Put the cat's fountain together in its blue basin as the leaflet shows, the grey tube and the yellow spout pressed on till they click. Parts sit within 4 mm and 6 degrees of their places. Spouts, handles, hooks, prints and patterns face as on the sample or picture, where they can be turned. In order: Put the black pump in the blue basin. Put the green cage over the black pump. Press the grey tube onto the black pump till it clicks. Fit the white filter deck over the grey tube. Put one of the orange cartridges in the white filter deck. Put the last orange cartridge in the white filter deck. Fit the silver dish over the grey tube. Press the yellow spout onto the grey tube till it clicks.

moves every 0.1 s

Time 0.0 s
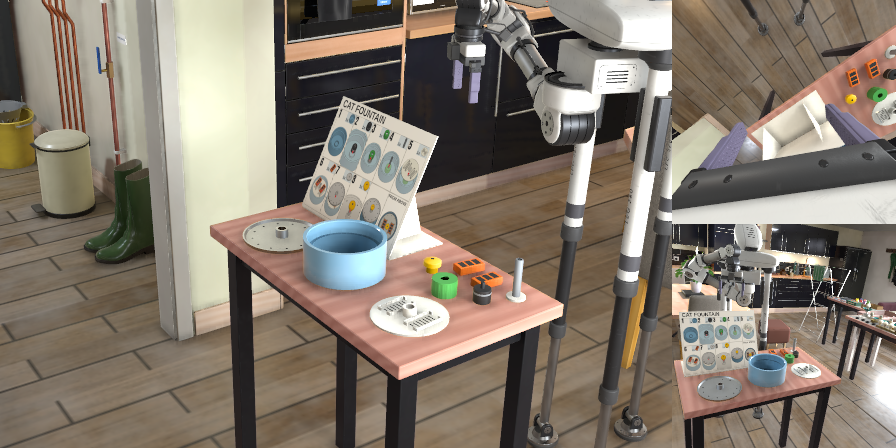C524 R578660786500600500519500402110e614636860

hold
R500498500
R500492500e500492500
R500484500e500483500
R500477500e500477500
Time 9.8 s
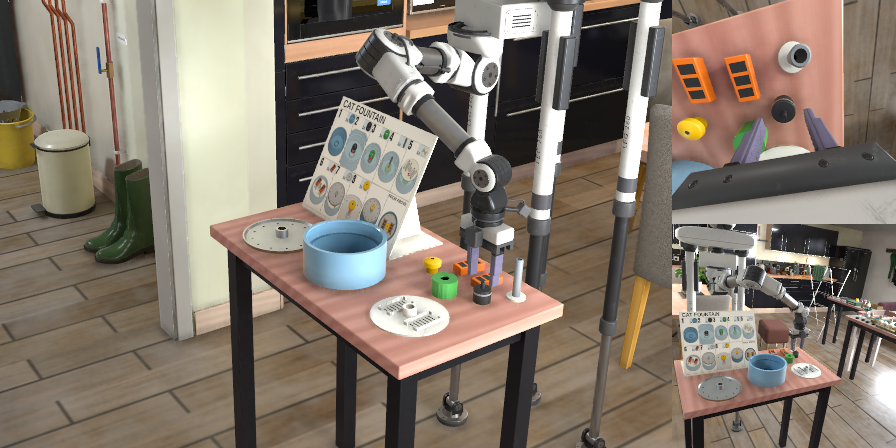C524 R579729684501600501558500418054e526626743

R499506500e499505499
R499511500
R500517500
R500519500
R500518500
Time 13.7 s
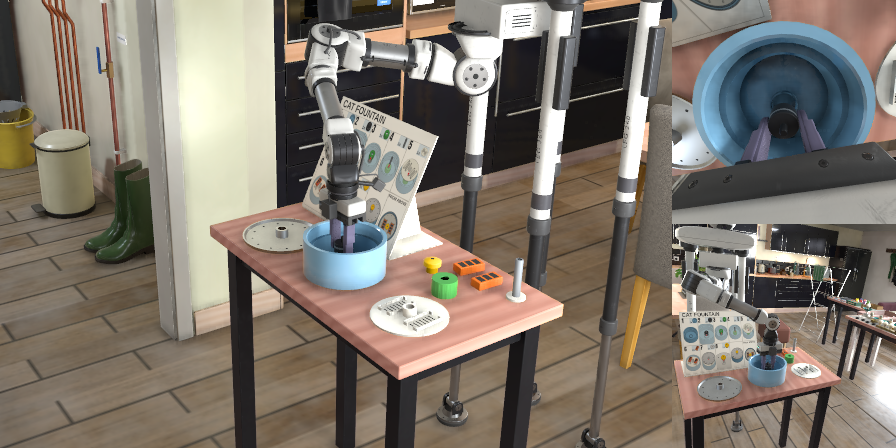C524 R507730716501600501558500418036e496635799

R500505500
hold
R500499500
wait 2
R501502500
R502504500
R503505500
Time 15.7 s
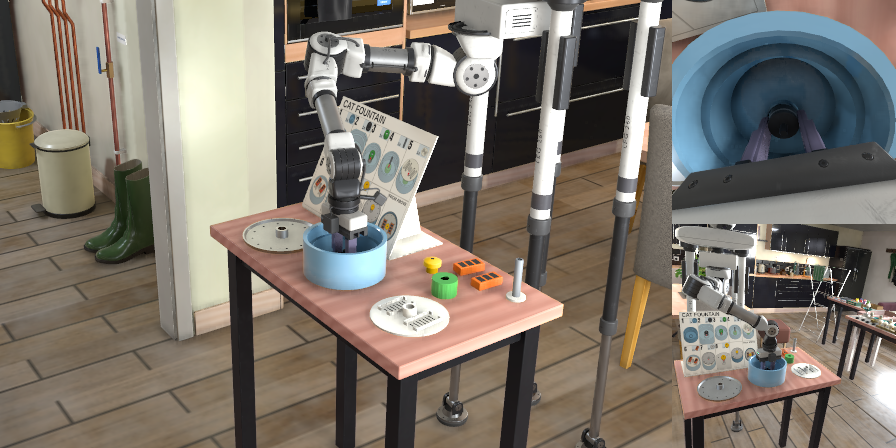C524 R508737716502600501557500418036e496640797

hold
hold
hold
hold
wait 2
R500488500
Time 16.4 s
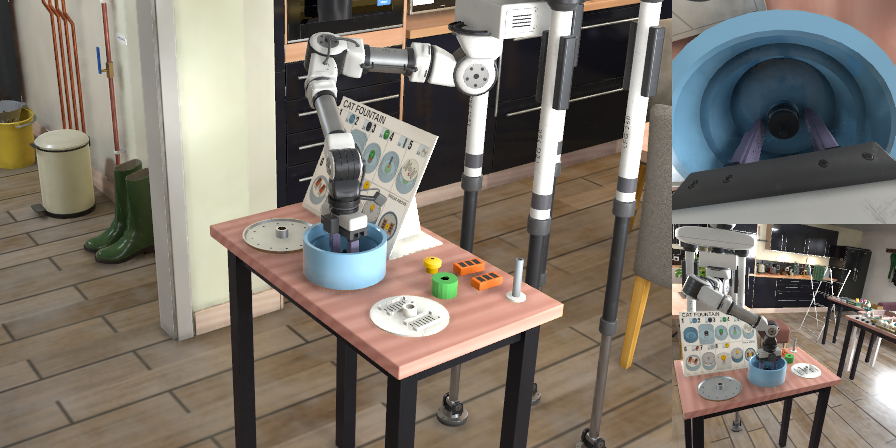C524 R508737716502600501557500418054e496640797

R501475500
R501465500
R503461499500500500516
R512461495
R523466490
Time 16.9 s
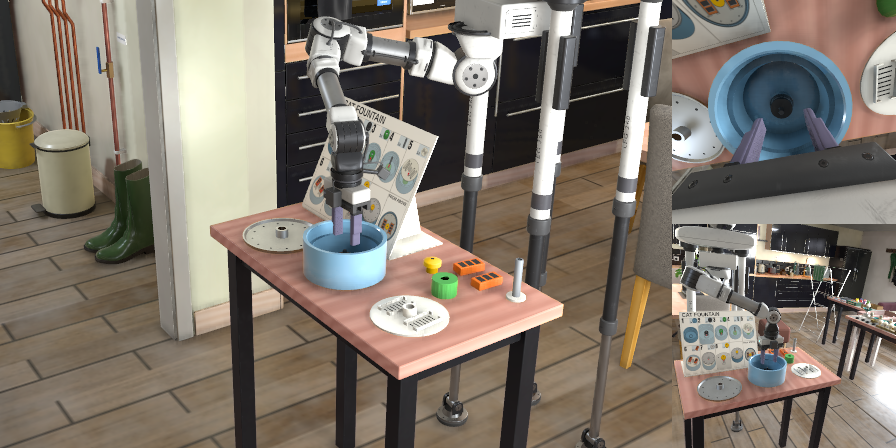C524 R510719715501600500557499418054e497630799

R534478485
R542491482
R547500480
R548503480
R548505480
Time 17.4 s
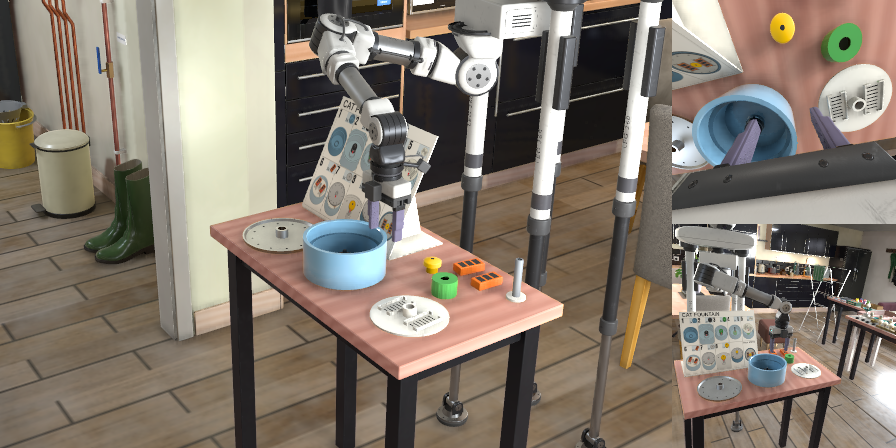C524 R531714706501600501557500418070e500627785

R548506480
R547506480e515501461
R546508481
R541517483
R533527486499501500500
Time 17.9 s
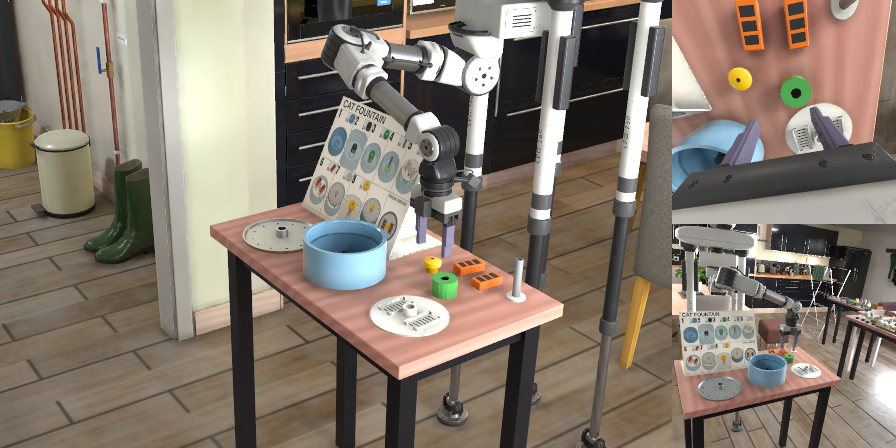C524 R556719695501600501558500418070e508630765

R519530491
R508526496
R502515499
hold
hold
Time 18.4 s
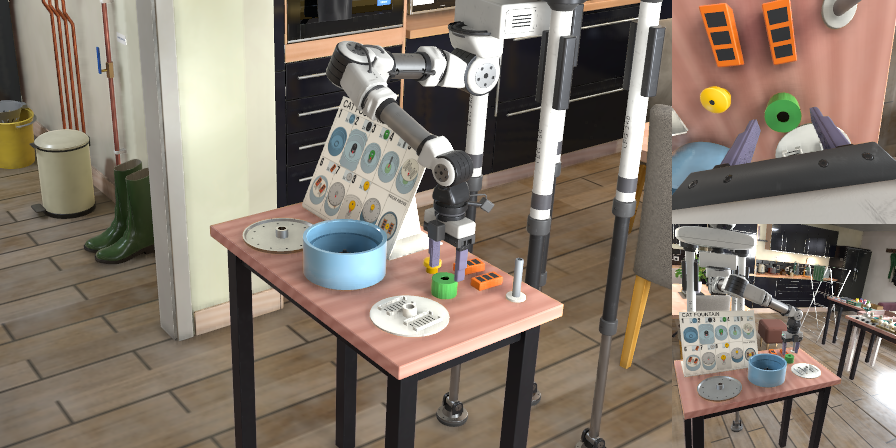C524 R561730693501600500557500418070e510636759

hold
hold
R498501500
R498503500500499501500
R498505500
R498505499
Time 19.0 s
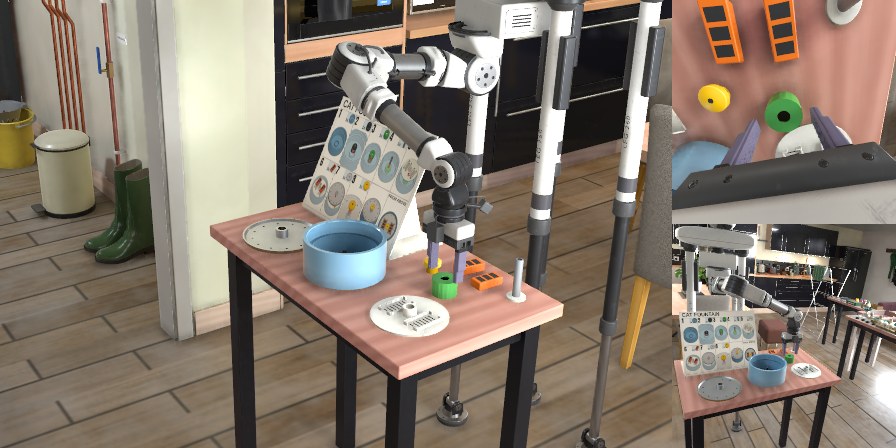C524 R560731693500600500557500418070e510636758

R498504499
R500506500
R500515501
R500522500
R500518500
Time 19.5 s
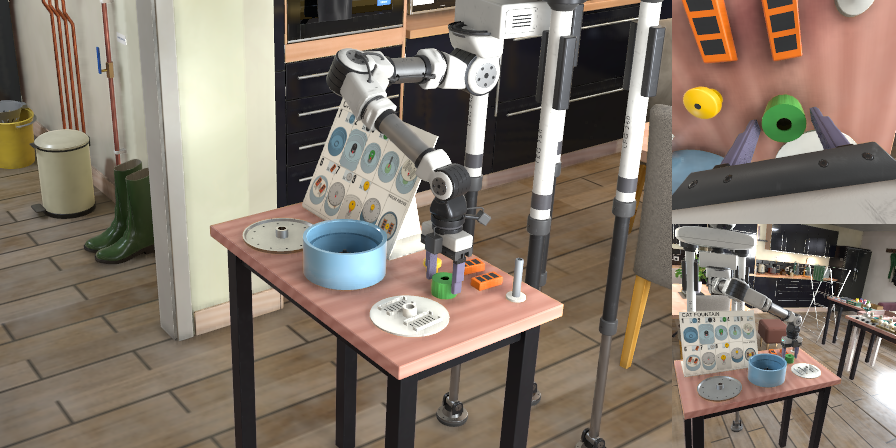C524 R560738693500600500557500418070e510640757

R500508500
R500502500
hold
R500500500500500500477
hold
hold
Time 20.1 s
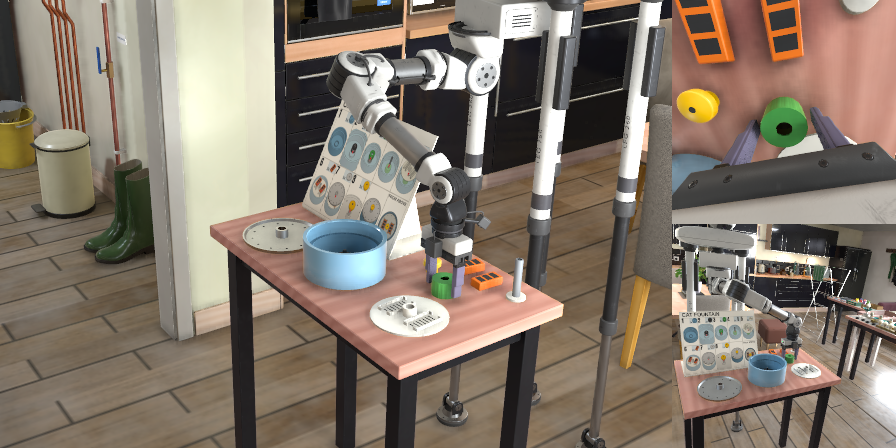C524 R560739693500600500557500418063e510641757

hold
hold
hold
hold
R500500500500500500493
R500500500500500500504
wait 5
R500488500
R499475500
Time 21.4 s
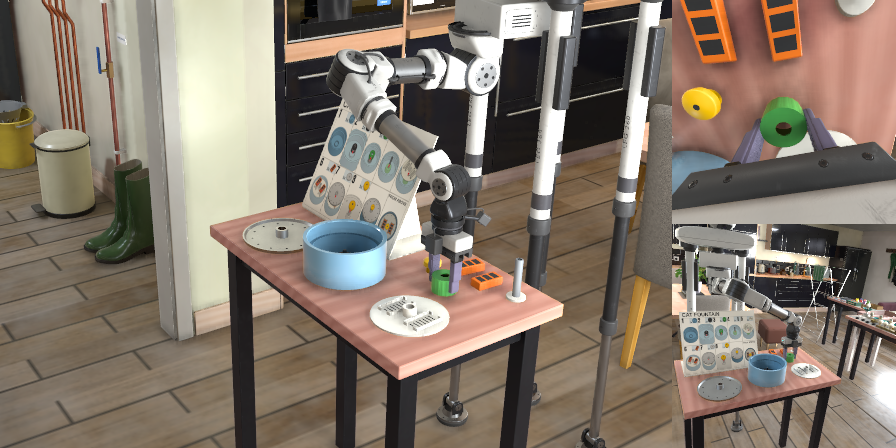C524 R560736693500600500557500418053e510640757

R495465503
R490461505
R480463509
R471468513
R462476517
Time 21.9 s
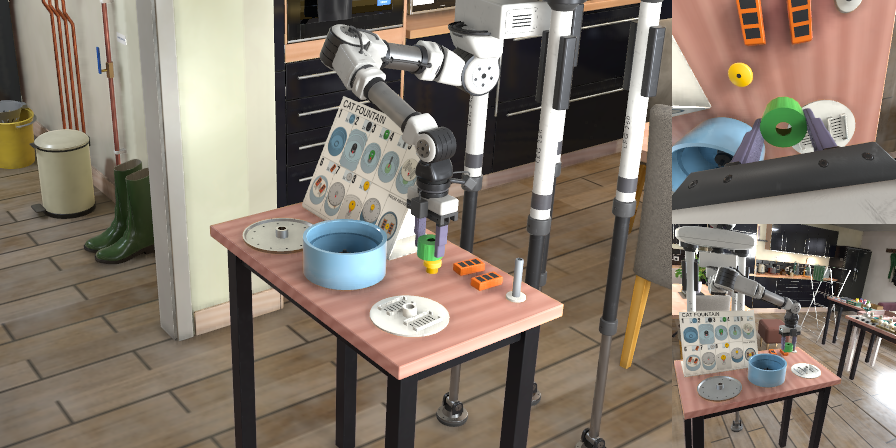C524 R550717697500600500558500418053e506629768

R457482518
R455485519
R455485520
R455486520
R454487519
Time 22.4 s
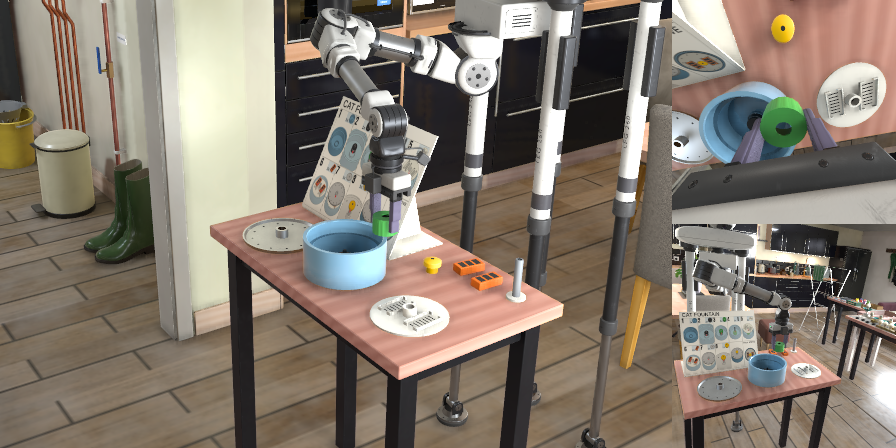C524 R526709708501600500558499418053e500624788

R454492519
R456499519
R464517515
R476533510
R488536505
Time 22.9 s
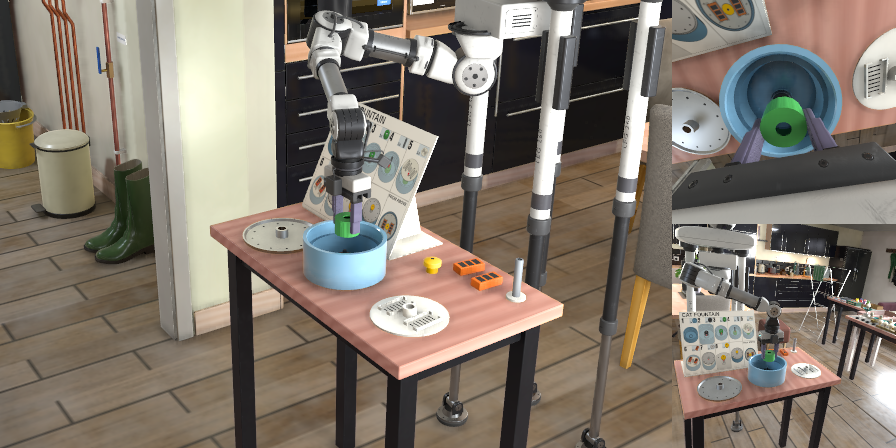C524 R508717716501600500557500418053e497628801

R496528501
R500515500
hold
R500500500
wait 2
R500504500
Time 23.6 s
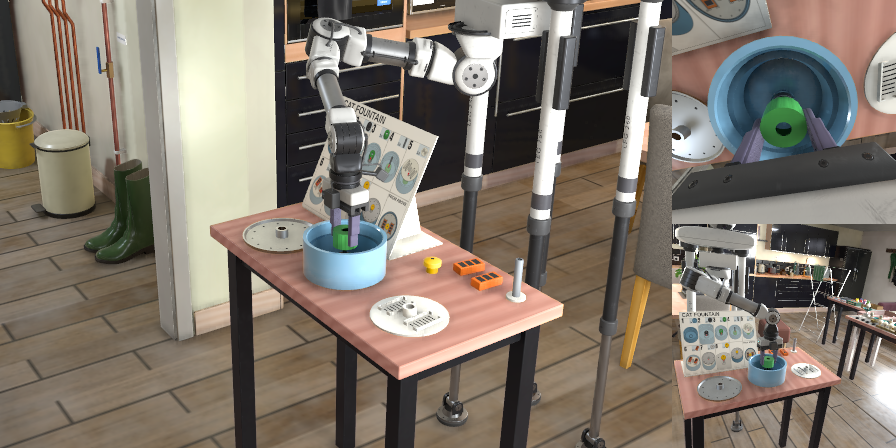C524 R508723716500600500557500418053e497632800

R499508500
R499512500
R500513500
R501514500
R500513500
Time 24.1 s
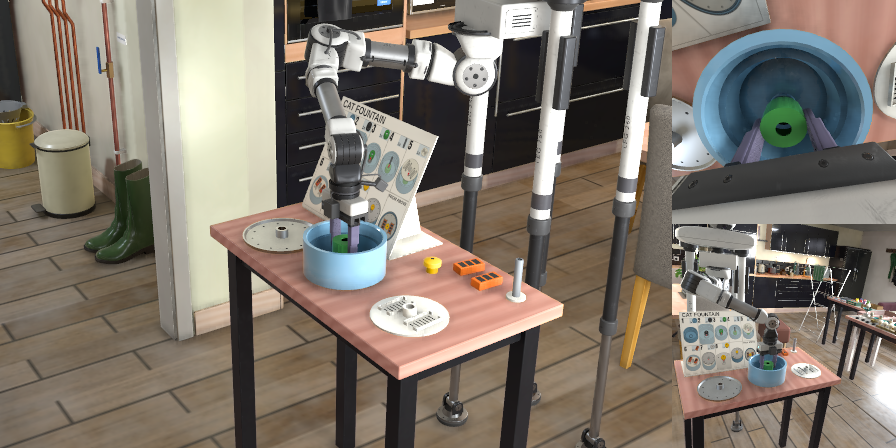C524 R508729716501600500558500418053e496636799

R500513500
R500514500
R500514500
R500513500
R500509500
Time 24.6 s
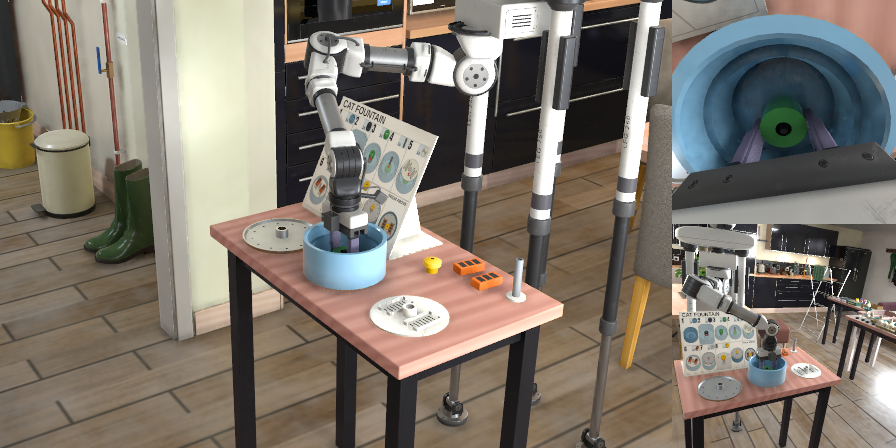C524 R508736716501600500557500418053e496640798

R500504500
R500501500e501496497
Re501496497
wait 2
R500501500500500500517
hold
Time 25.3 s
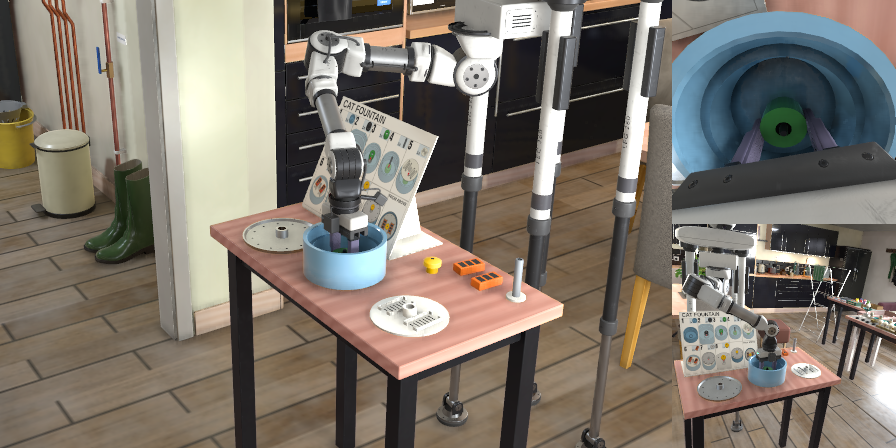C524 R508737716501600500557500418053e496639797

hold
hold
hold
hold
hold
hold
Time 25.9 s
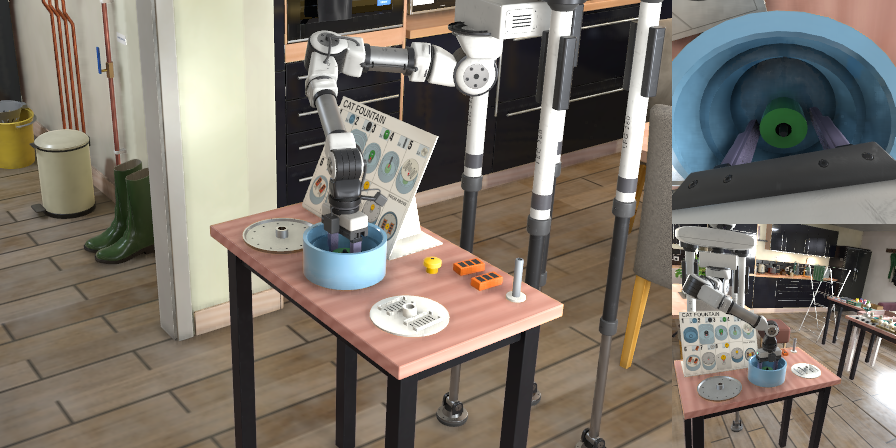C524 R508737716501600500557500418070e496639797

R500486500
R501472500
R503462499500501500500
R508459498500502500467
R520461494500503500500
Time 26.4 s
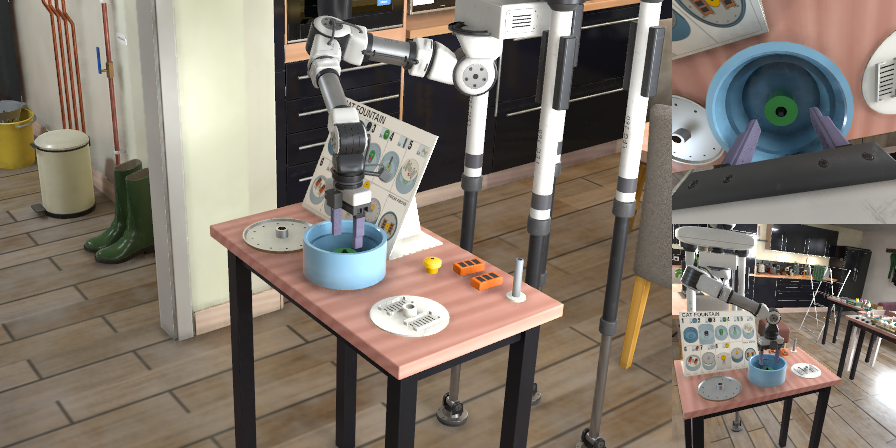C524 R510720715500600500556500417070e497631799

R533468491501504500500
R544480487501504500500
R550490485500504500500
R553496485500504499500
R553497485500504499500
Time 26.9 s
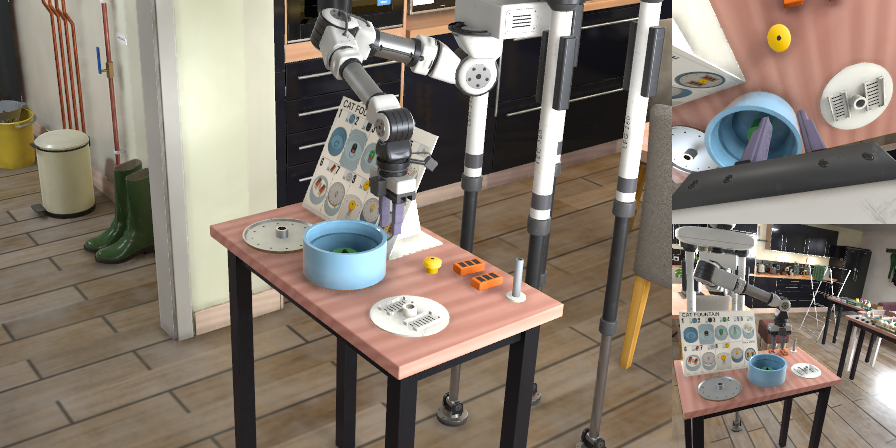C524 R534712708500600501549500413037e501624788

R554497485500504500500
R554497485500503500500
R554498484500503499500
R553498484499504499500
R553497485499504500500
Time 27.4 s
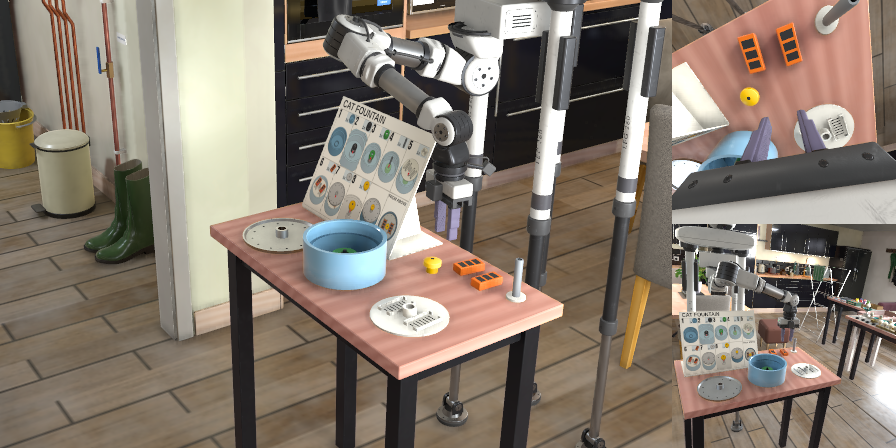C524 R563711699500600500543500410037e508623768

R554497485500504500500
R554497485500504499500
R554498485500504499500
R553500485500504500500
R550503486500503500500
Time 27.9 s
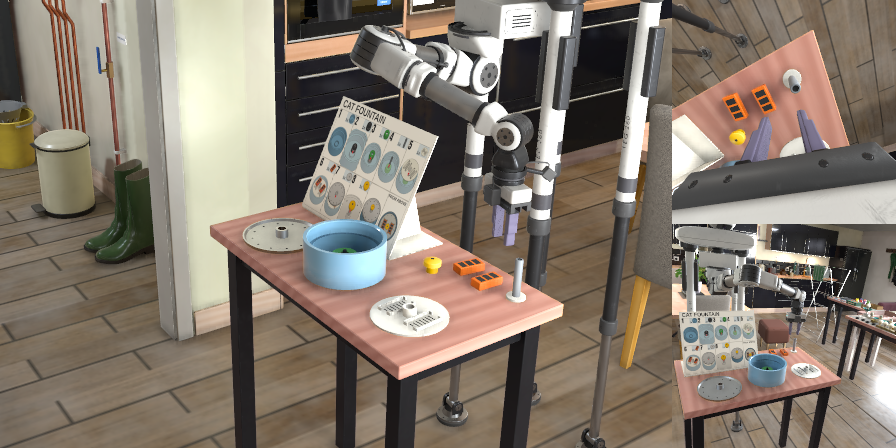C524 R591710691500600501536501407037e523624747

R534512490500503500500
R517519495
R505515498499501499500e505505494
hold
R500500500
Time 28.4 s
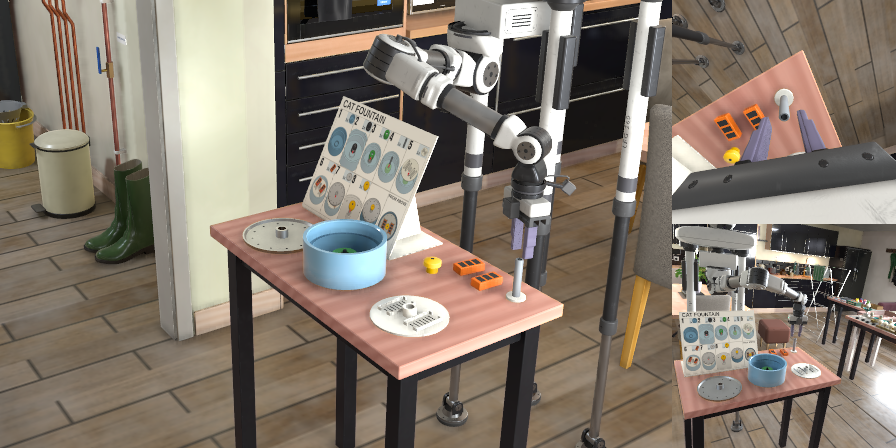C524 R598716689500600500534500406037e530627739

hold
hold
R498502500
R497504499
R497505499
R498505499
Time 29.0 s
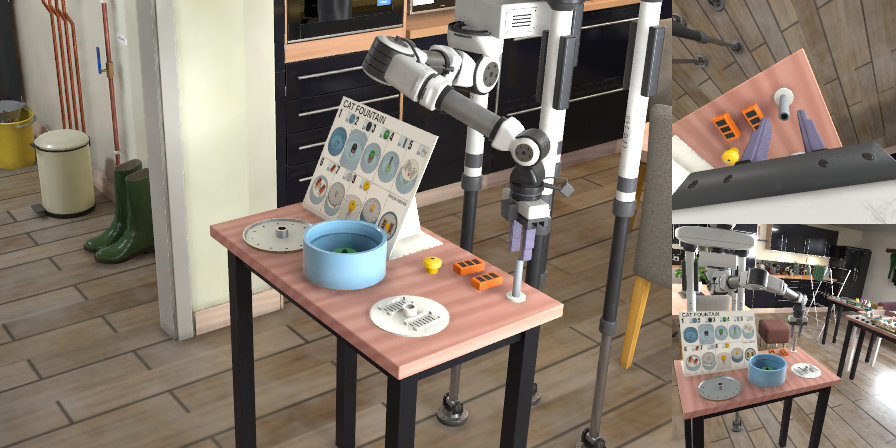C524 R597717688500600500534500406037e529628739

R499505499
R499506500
R500513500
R500521500
R500526500501500500500
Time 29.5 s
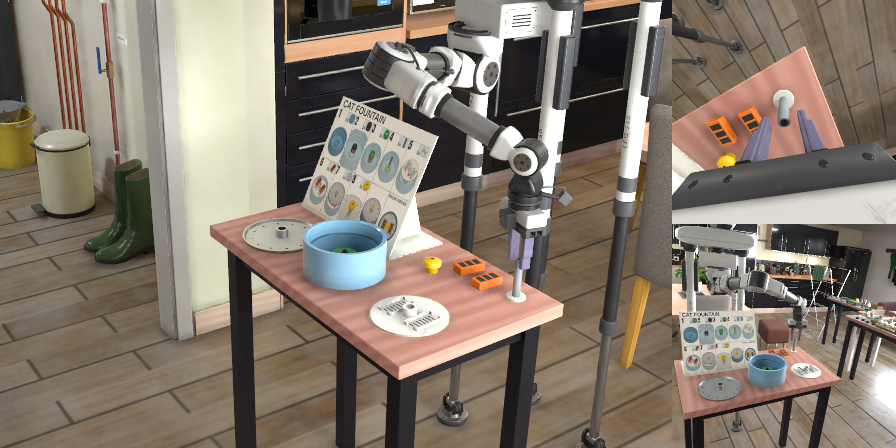C524 R597723688500600500534500406037e530631738

R500525499
R500517499
R500507500
R499502500
hold
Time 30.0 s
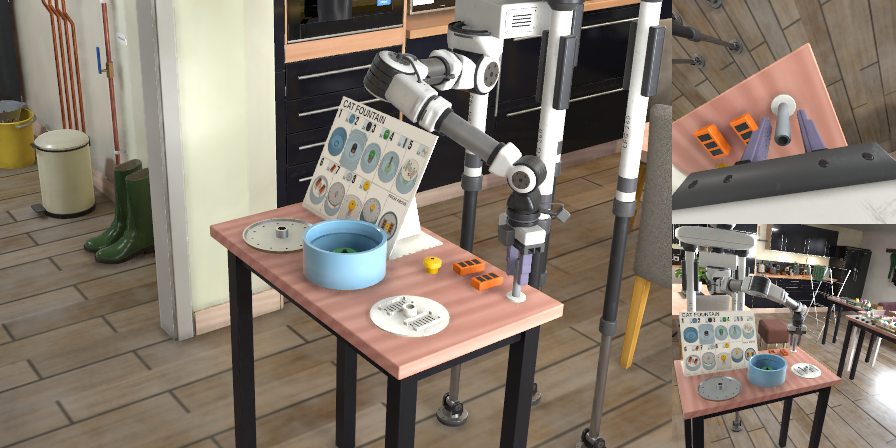C524 R597731688501600501534501406037e530636736

R500500500500500500463
hold
hold
hold
hold
hold
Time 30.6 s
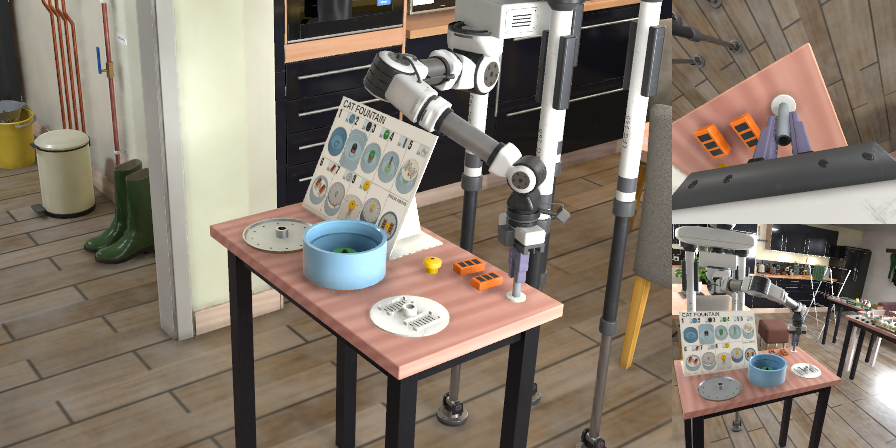C524 R597731688501600501534501406016e530636736

hold
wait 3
R500487500
R499472500
R498461501
R493460503
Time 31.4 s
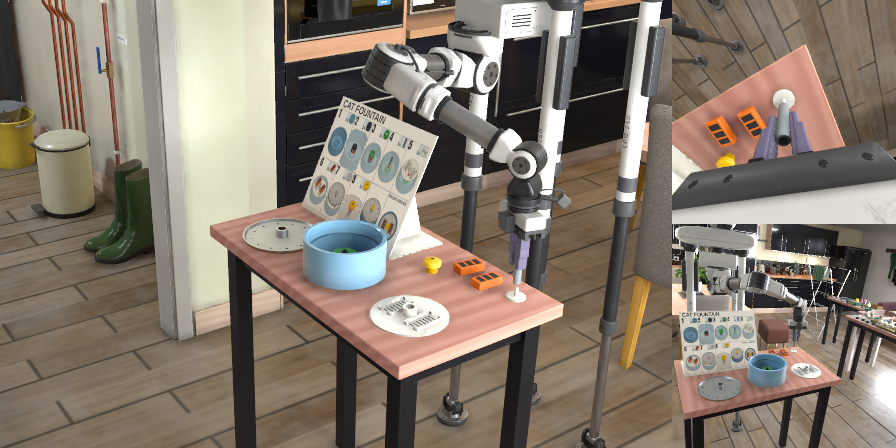C524 R597721688501600501534501406016e529630739

R477468507
R461480512
R450489514
R447494516
R447495516e469502540
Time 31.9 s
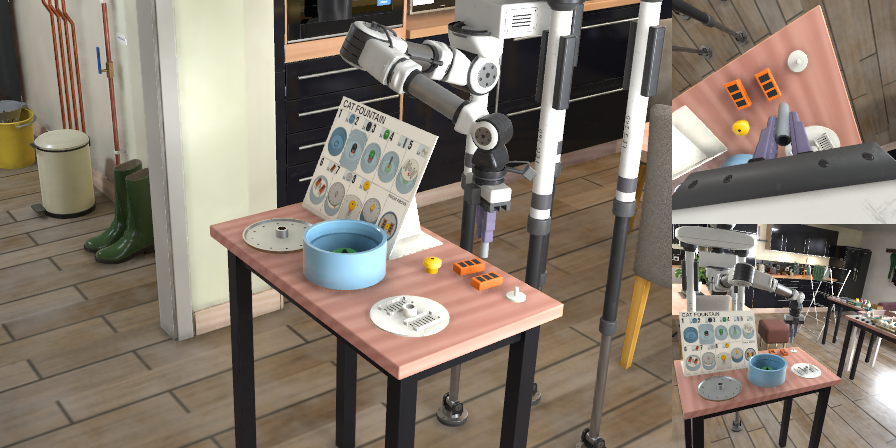C524 R577710694501600501534500406016e516623755

R447495516e469509542
R446496516e474508541
R446496516
R447495515
R447495515
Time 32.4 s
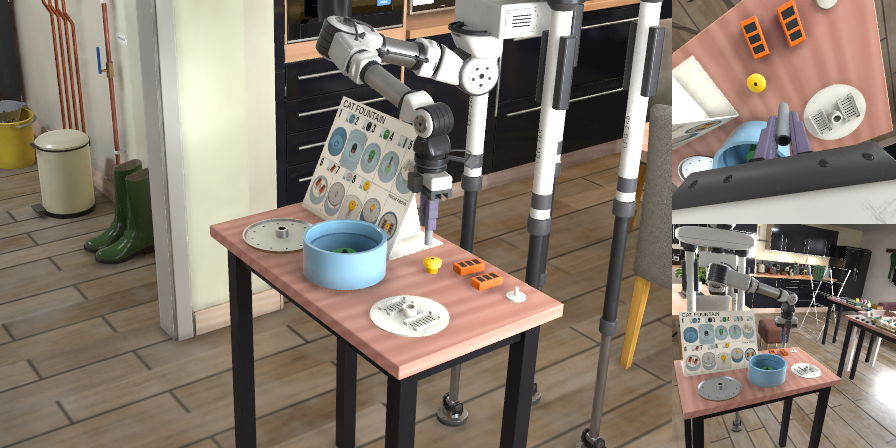C524 R548707703501600501534500406016e503625778

R447495516
R447495516
R447495515
R447497515
R450506515500501501500
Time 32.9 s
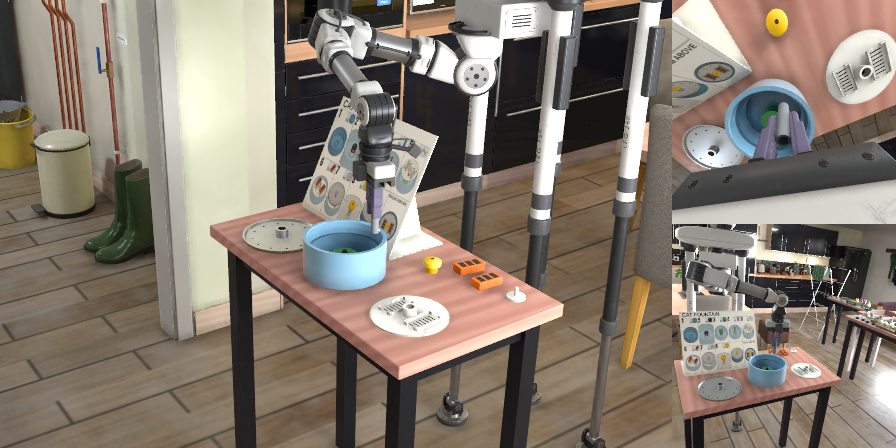C524 R520705712502600501534500406016e498626797

R456517513
R472525508
R487525503
R497516501
hold
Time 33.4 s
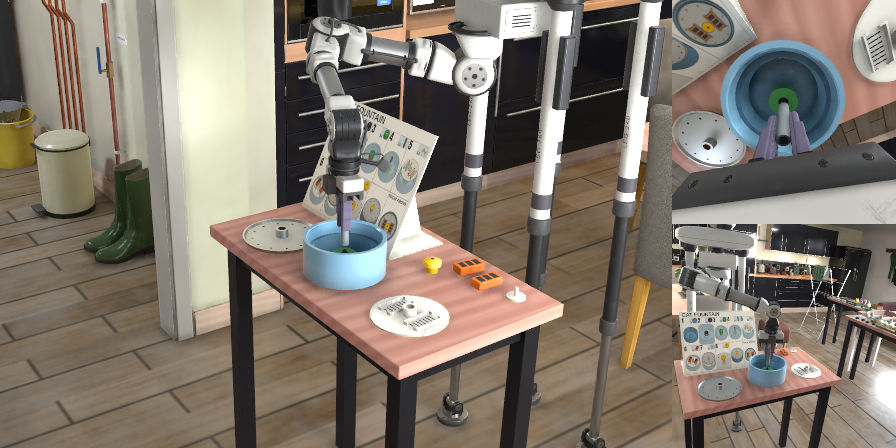C524 R507715716501600501533500406016e497632802

hold
hold
hold
R500504500
R500509500
R500511500
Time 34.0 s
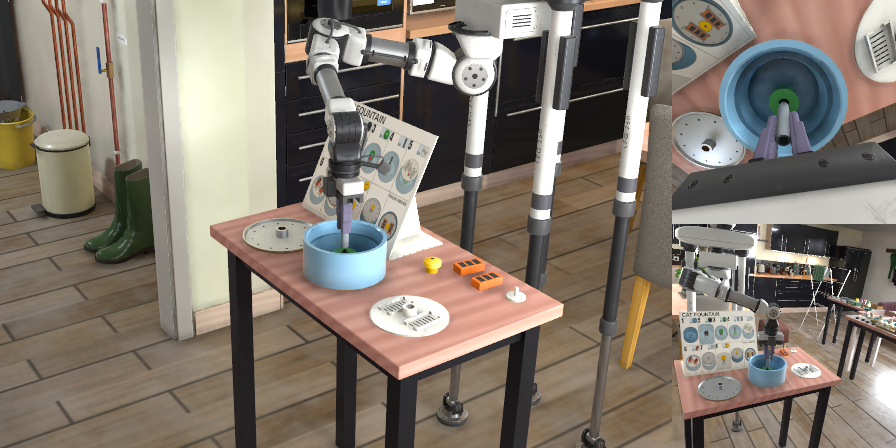C524 R507717716501600501533500406016e496633802

R500511500
R500512500
R500511500
R499508500
R499507500
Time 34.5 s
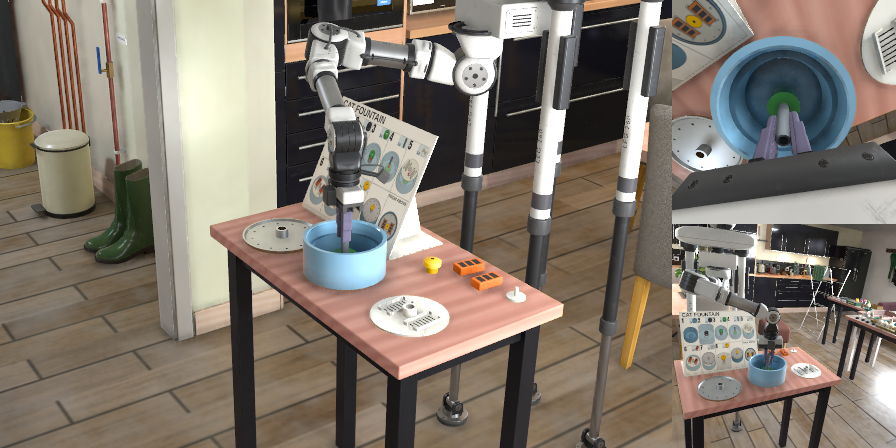C524 R507721716501600501533500406016e496635801

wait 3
R499509500
R499511500
R499512500
hold
hold
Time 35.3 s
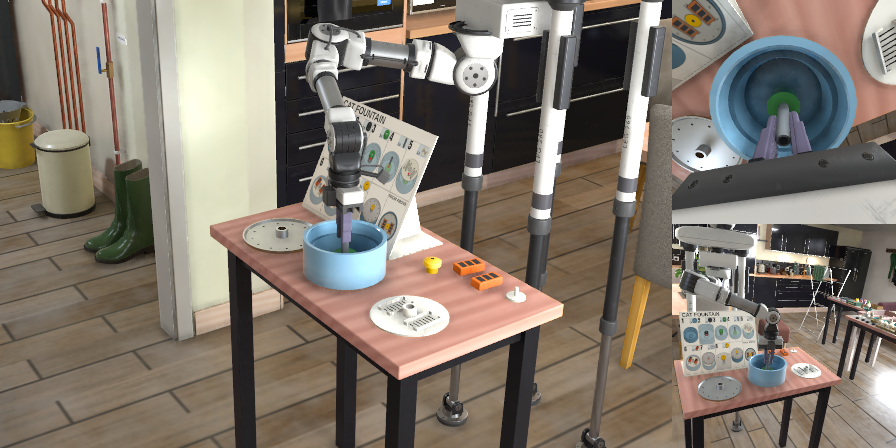C524 R507722716501600501533500406016e496636801

R500505500
R500501500
R500499500
R500499500500500500521
hold
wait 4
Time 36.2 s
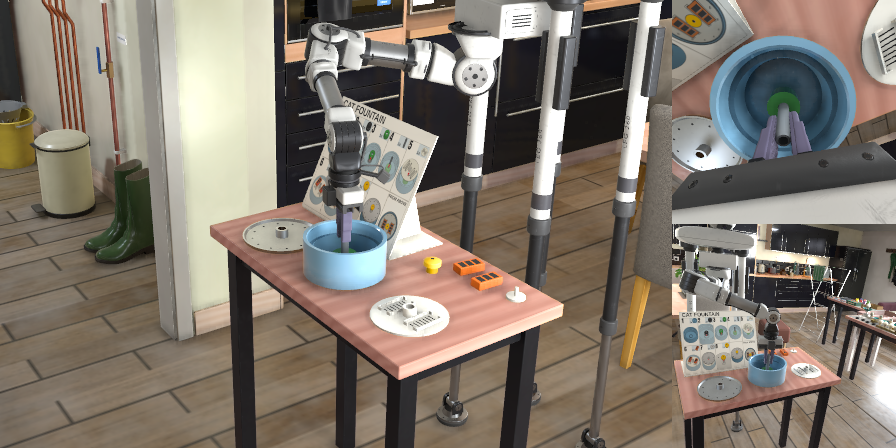C524 R507722716501600501533500406016e496635801

hold
hold
hold
hold
hold
hold
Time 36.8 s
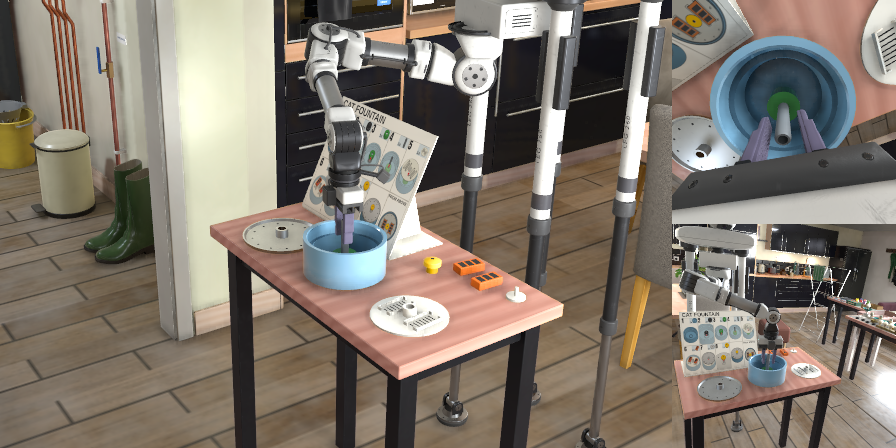C524 R507721716501600501533500406037e496635801

R500488500
R500474500
R501463499500502500500
R503460497500505500508
R509465488500511500500
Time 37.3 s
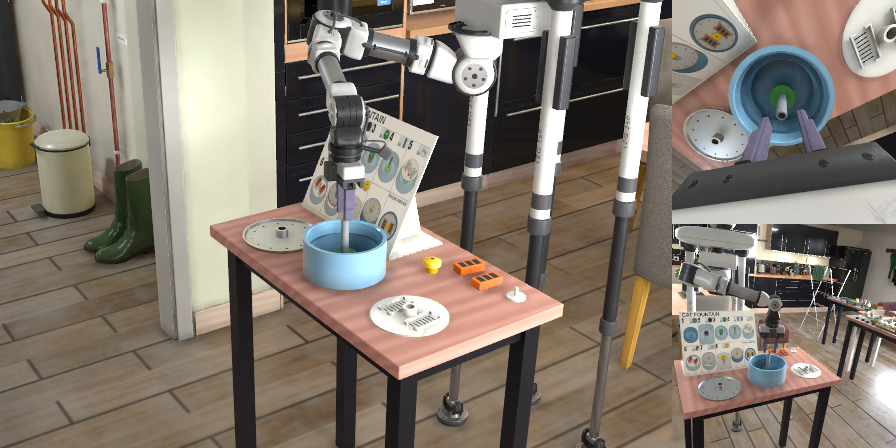C524 R508705715501600500528500404037e497628802

R516476477500516500500
R523495467500519500500
R526513463499520500500
R527523462499521500500e508508456
R527525461499521500500e510509456
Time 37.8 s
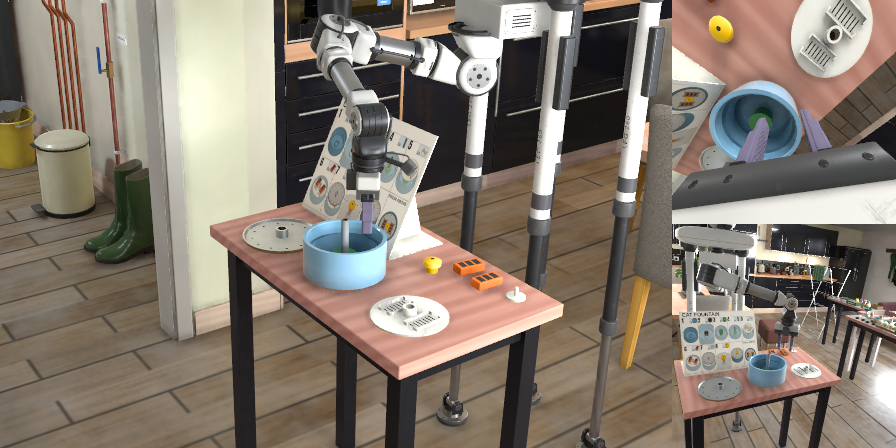C524 R520708697500600500492500400045e501627785

R528525461500521500500
R528525461500521500500
R527525462499521500500
R527525462499521500500
R526526463499521500500
